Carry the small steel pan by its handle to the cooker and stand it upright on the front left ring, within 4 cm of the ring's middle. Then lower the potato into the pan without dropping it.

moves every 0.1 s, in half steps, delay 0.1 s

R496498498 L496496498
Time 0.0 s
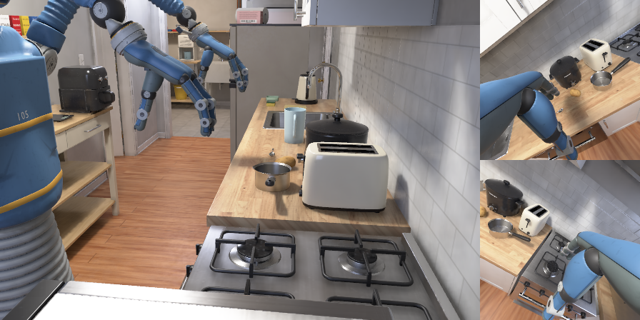C519 R457565509500600500599500487154t526483696i537667699m507668700r478668694e336433516 L481563676500600500401500513154t526517696i537333698m507332700r478331694e355439684

Rt511506502i500505498m500501500
Rt559542501i503524489m500514498r499506498
Rt592589480i506545473m500536493r498519493
Rt581628447i509554461m501555481r494546477
Rt517637426i507537470m501557468r494546474
Rt473599441m501531479r494538473
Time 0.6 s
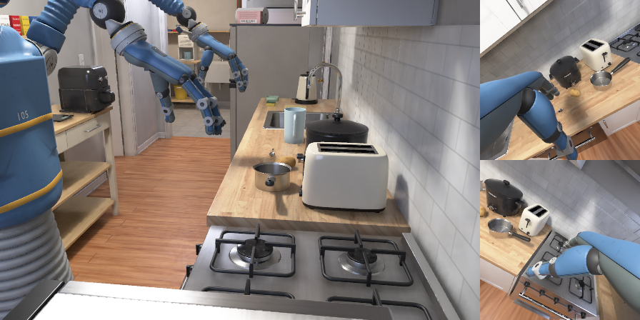C519 R457565509500600500599500486114t621566678i542706678m507705692r475691686e336433516 L481563676500600500401500513154t526517696i537333698m507332700r478331694e355439684

R496496498t469546473i501508491m500520482r497514487
Rt482512496i500501498m500507493
Rt499500501i498474513m500487509r500494505
Rt505496503i496437516m500443526r503464520
Rt504495504i496419502m501412517r505431518
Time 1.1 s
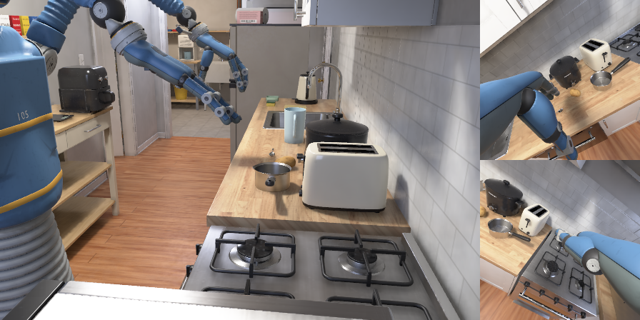C519 R457565509500600500599500487041t598661622i545716669m508739668r470724662e336433516 L481563676500600500401500513154t526517696i537333698m507332700r478331694e355439684

Rt508492505i498439488m501419498r505425505
Rt506494503m500454491r503444491
Rt505497499m500484495r501471491
Rt501499500m500493496
Rr500493496
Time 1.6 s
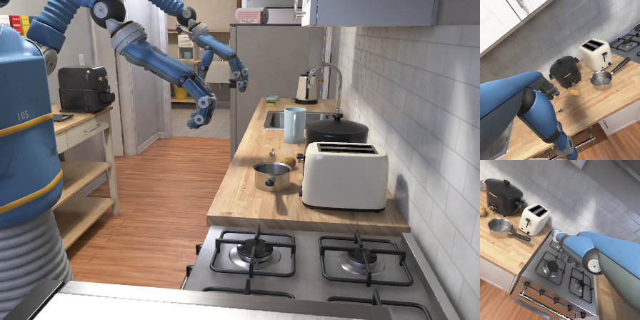C519 R457565509500600500599500487000t607653627i541630668m508640681r476633673e336433516 L481563676500600500401500513154t526517696i537333698m507332700r478331694e355439684

Li499500500m500503500
Li496500500m500531498r500517502
Li493500499m501569477r500566490
Li492500499m503586440r502594454
Li494500499m503562433r504580417
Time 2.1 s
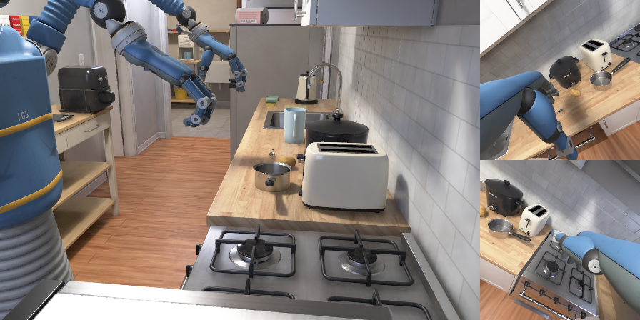C519 R457565509500600500599500487000t607652627i541630668m509635677r476626669e336433516 L481563676500600500401500513141t526517696i533334698m507368695r478357695e355439684

Lm503527452r504537426
hold
Lm500502490r500499488
Lm500500493
Lr500500499
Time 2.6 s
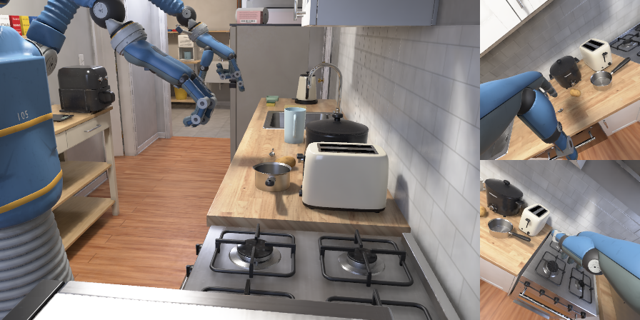C519 R457565509500600500599500487000t607652627i541630668m509635677r476626669e336433516 L481563676500600500401500513110t526518696i527334697m511430625r482436607e355439684

hold
R502500502500500498500i499490493m500490493r501491493 L500498496502502498500t500494502i499515503m500500499
R513508513500498494500t499500500r501490493 L513506489504508496500t500489502i499520503
R528522530500496492500t496501500i499491494m500490494r501491494 L529516478508516494500t500489501i500518501
R547536549503494488500t495502499i500493497m500493497r500493497 L548528467515524491500t500488500i500511500
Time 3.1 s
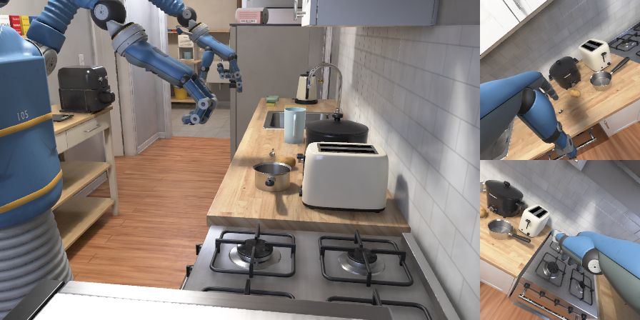C519 R459566510502600500599498487000t606653627i541621661m509626671r477617662e336433516 L483564675501600501401501516093t527509698i526350700m511430620r482435606e356440684

R563546564503492484500t501499500i500494499m500493499r500494499 L562536459517530487500t500490500i500510500
R570550572503492480500 L567542454519532485500t500488500i500505500
R572552576501492478500 L569542452519534483500t500488500i500504500
R572552580501492476500 L569540452519536483500t500489500i500503500
R572552578503492476500 L567540452519536481500t500498500i500506500m500500499r500500499
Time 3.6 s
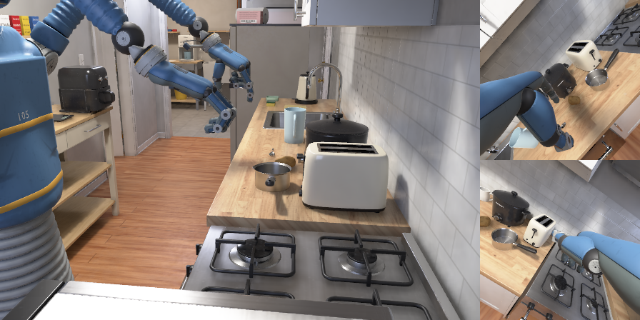C519 R475577525513599501599487493000t606652627i540614660m509619669r477611661e349441521 L498573667511598514408504540070t527492698i527361700m511430620r482435606e369448684

R572554578503490476500 L569542454519536481500t499500500i500501500m500500501r500500501
R572556576503490476500 L569544452519536481500t500497500i500502500m500500499r499500500
R574556576503490476500 L571544452519538481500t500487500i501510500m500500496r500499497
R574556578503492476500e581592513 L571544452517538481500t500497500i500499500m500499500r500499500
R574554580503492476500e585596493 L571544454517536481500i500497500m500500502r500500501
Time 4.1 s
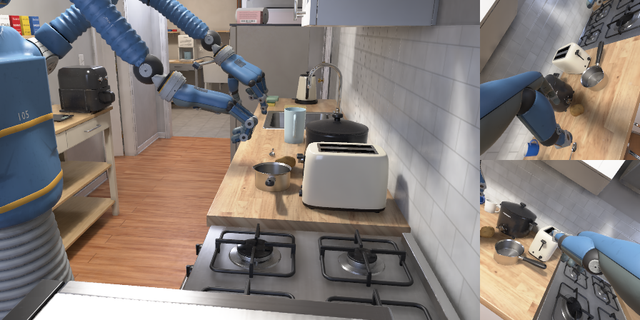C519 R492590543528596504596472500000t606652627i540614660m509618669r477610661e364455528 L516584658527593525424505565057t527483698i527370700m511430617r481435605e383461684

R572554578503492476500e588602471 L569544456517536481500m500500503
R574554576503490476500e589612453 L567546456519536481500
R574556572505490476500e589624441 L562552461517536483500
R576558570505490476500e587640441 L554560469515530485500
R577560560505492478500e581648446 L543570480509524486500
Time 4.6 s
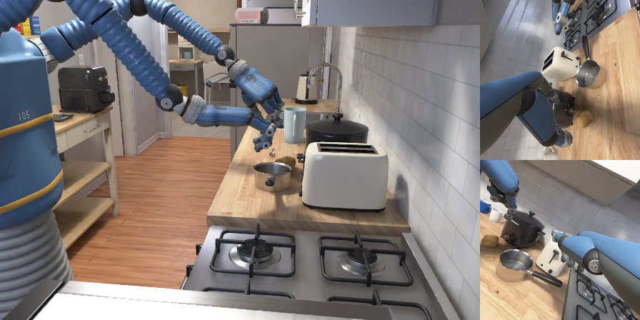C519 R510603562542590508590457506000t606652627i540614660m509618669r477610661e380475524 L533595649544585529445500584063t526486698i527365700m511430620r481435607e396479685

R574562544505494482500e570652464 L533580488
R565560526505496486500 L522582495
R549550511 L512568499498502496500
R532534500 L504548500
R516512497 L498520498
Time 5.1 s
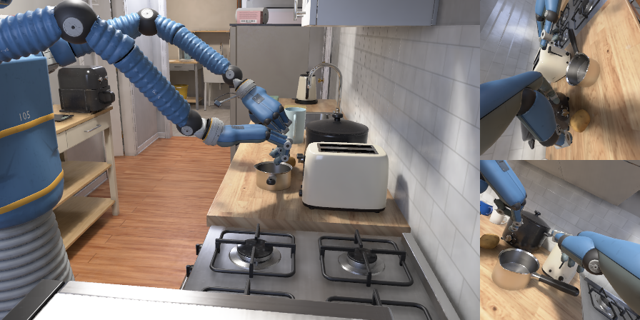C519 R526617571549587511586450508000t606652627i540614660m509618669r477610661e392500520 L541613647549582528452499588063t526486698i527364700m511430620r481435607e404498687

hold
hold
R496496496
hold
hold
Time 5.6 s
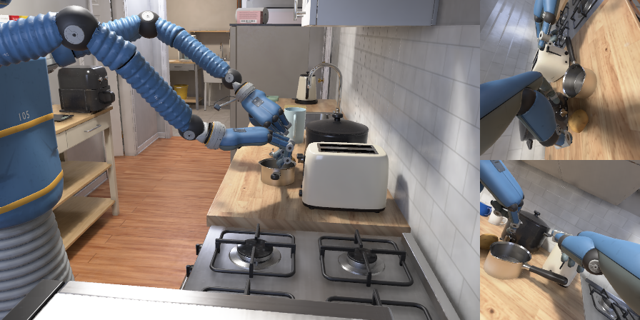C519 R527618571550586512585449508000t606652627i540614660m509618669r477610661e393505518 L541615647550582528452500588063t526486698i527364700m511430620r481435607e404500688

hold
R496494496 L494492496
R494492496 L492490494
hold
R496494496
